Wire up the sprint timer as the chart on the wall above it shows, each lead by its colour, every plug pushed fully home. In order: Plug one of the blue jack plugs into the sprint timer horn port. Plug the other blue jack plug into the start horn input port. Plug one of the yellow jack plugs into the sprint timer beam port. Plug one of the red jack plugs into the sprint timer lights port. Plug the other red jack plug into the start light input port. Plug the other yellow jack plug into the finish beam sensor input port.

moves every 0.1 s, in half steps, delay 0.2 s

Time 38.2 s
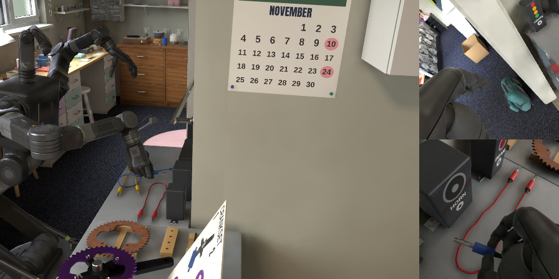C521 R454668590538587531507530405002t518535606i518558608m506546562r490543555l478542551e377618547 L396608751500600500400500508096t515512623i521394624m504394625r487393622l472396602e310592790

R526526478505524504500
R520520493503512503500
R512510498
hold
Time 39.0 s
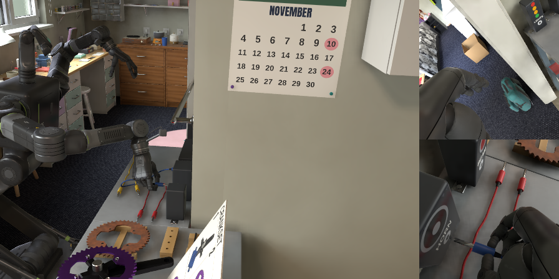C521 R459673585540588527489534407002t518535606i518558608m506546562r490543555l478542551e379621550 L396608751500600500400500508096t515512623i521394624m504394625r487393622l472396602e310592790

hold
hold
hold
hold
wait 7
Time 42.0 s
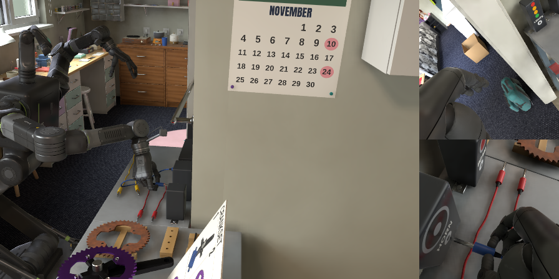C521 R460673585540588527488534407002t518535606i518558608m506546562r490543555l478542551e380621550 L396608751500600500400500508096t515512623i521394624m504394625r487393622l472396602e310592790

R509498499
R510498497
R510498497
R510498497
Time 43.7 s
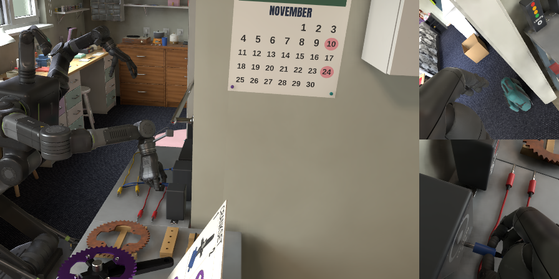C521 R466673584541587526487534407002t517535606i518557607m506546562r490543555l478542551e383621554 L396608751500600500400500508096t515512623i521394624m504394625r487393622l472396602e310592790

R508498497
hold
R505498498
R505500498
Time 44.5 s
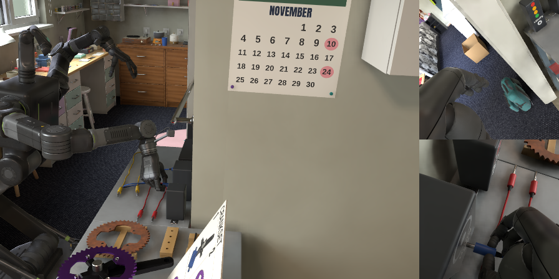C521 R467673584541587526487534407001t517535605i518557607m506546562r490543555l478542551e383621555 L396608751500600500400500508096t515512623i521394624m504394625r487393622l472396602e310592790

R523498496
R528498496
R528498496
R523498496
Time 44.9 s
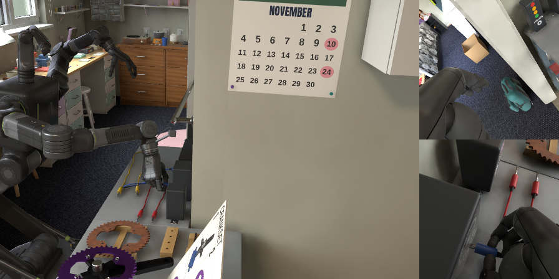C521 R469673584541587526487534407001t515535605i518557607m506546562r490543555l478542551e385621557 L395608751500600500400500508096t515512623i521394624m504394625r487393622l472396602e310592790

hold
hold
R514498497
hold
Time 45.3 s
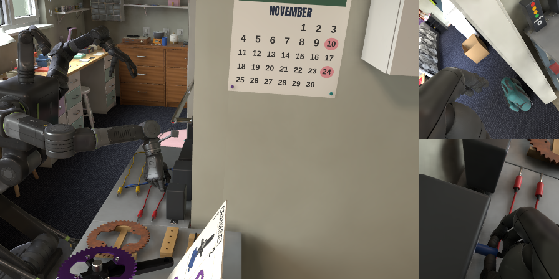C521 R470674584541587526487534407001t515536605i518558607m506546562r490543555l478542551e385621558 L395608751500600500400500508096t515512623i521394624m504394625r487393622l472396602e310592790

Rt504514493i503486492
R508498497t502506497i501494497
R502498496500500500500t500499500i500499500
R501500498i500501500
R501500498t501498501i500501500
R498494499t501497501i500502500
R493486497
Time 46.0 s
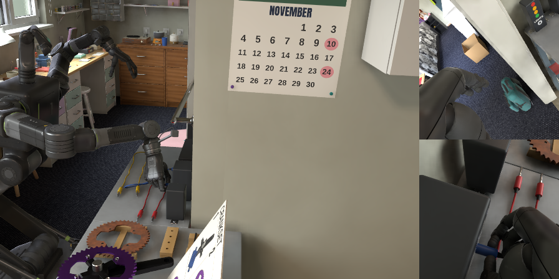C521 R470673584541587526487534407004t514534605i518560608m506546562r490543555l478542551e385621557 L396609751500600500400500508096t515512623i521394624m504394625r487393622l472396602e310592790

R481474492497492497500t500498499i500501499
R466462488493484495500t500500499i500502499m500500501r500500501l500499501
R445452482487468490500t501500500m500499505r500499504l500498503
R427446477483454484500t502500501i500501501m500499506r500497505l501498505
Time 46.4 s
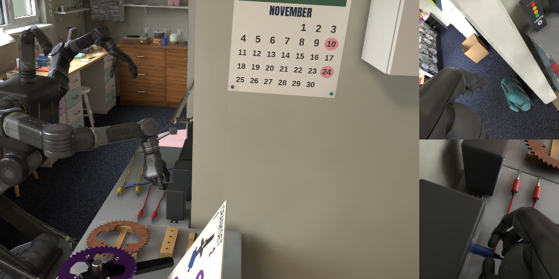C521 R467669583541587526492532406007t515531605i518561607m506546562r490543556l478542551e382619553 L396609751500600500400500508096t515512623i521394624m504394625r487393622l472396602e310592790

R416446472480444481500m500500506r500498506l501497504e402474406
R410448472477440482500m500500506r500499503l501499505
R408448471475436481500t501500500m500499505r500500502
R406450470475436481500m500499504r500500502
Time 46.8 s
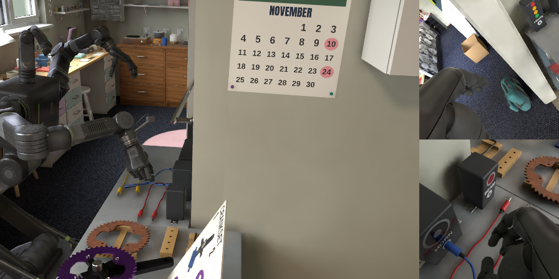C521 R452659578542586529529517406007t517531606i518562608m506545570r490540562l479539556e365614536 L396608751500600500400500508096t515512623i521394624m504394625r487393622l472396602e310592790

R407450469476436479500l500500502
R409450469476436479500r500500502
R409450469476436479500m500500501r500500502
R409450469476436479500r500500502
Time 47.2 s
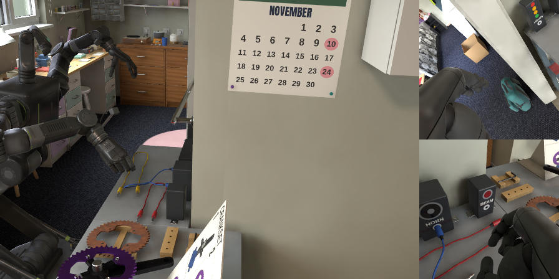C521 R433649572541586532568495427007t517531606i518562608m506544574r490540564l478539559e337615523 L396608751500600500400500508096t515512623i521394624m504394625r487393622l472396602e310592790

R413452471477438482500
R417454470479442483500
R436462476483452484500
R457472483487466488500
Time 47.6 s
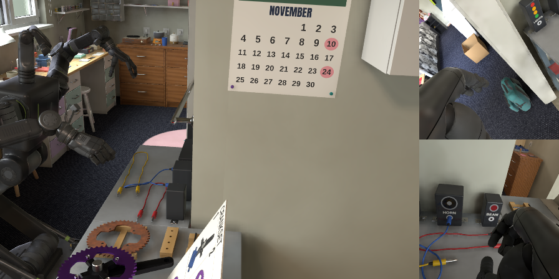C521 R415639566538586534590475463007t517531606i518562608m506544574r490540566l478539560e307619521 L396608751500600500400500508096t515512623i521394624m504394625r487393622l472396602e310592790

R480484492493482495500
R495494496498492499500
hold
hold
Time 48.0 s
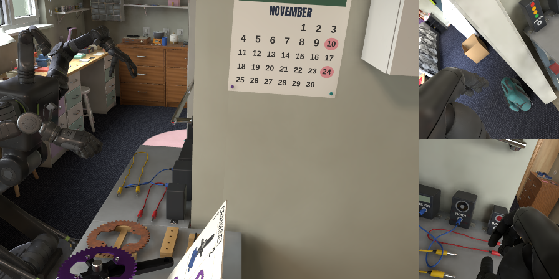C521 R409635564537586535592468479007t517531606i518562608m506544574r490540566l478539560e298620523 L396608751500600500400500508096t515512623i521394624m504394625r487393622l472396602e310592790

hold
R500500500
hold
B500497500
B500489500
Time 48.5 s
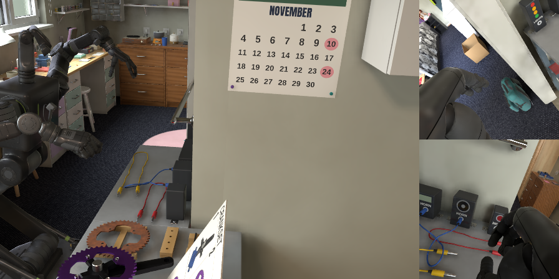C521 R408635564537586535593469479007t517531606i518562608m506544574r490540566l478539560e297620523 L396608751500600500400500508096t515512623i521394624m504394625r487393622l472396602e310592790

B501480500
B501471500
B502462500
B502454501
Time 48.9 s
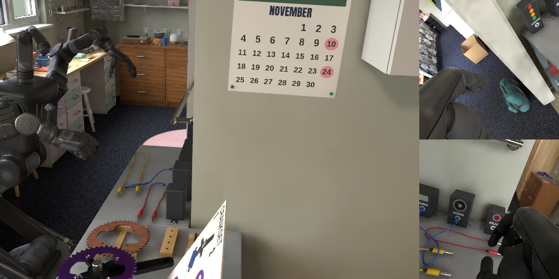C521 R408635559537586535593469480007t517531606i518562608m506544574r490540566l478539560e297620519 L395609746500600500400500508096t515512623i521394624m504394625r487393622l472396602e310592786

B502448501
B502443500
B503438500
B503435500
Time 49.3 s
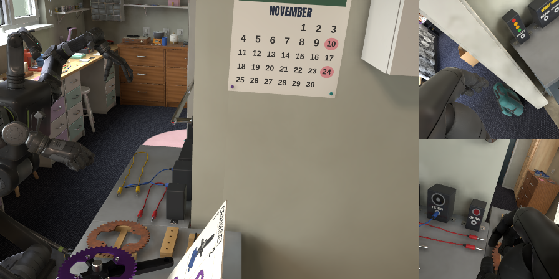C521 R408636539537586535593469479007t517531606i518562608m506544574r490540566l478539560e296620500 L395608726500600500400500508096t515512623i521394624m504394625r487393622l472396602e309592767

B503433501
B502432501
B502433501
B503435500
